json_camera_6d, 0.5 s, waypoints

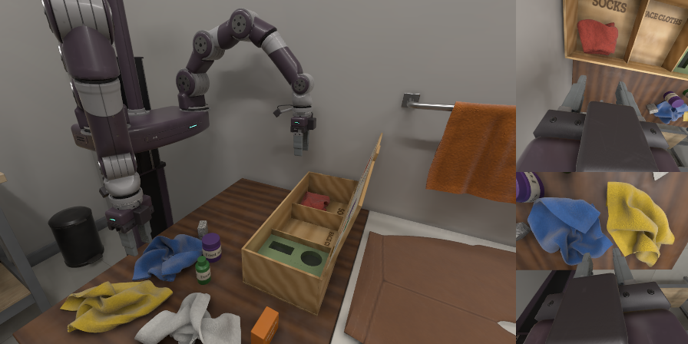R -305 185 627, 1 91 41, -33 39 -86, 39. L 158 -81 885, 5 92 39, -48 36 -80, 57. Base. Camera 532, -1 -91 -41
{"right": {"position": [-0.305, 0.185, 0.627], "rotation": [0.943, 0.128, -0.306, -0.332, 0.386, -0.861], "gripper": 0.039}, "left": {"position": [0.158, -0.081, 0.885], "rotation": [0.877, 0.145, -0.459, -0.478, 0.364, -0.799], "gripper": 0.057}, "base": [0.000, 0.000, 0.000]}

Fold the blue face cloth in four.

{"right": {"position": [-0.314, 0.208, 0.646], "rotation": [0.855, 0.204, -0.477, -0.519, 0.348, -0.781], "gripper": 0.040}, "left": {"position": [0.098, -0.111, 0.903], "rotation": [0.865, 0.186, -0.465, -0.501, 0.359, -0.787], "gripper": 0.061}, "base": [0.000, 0.000, 0.000]}
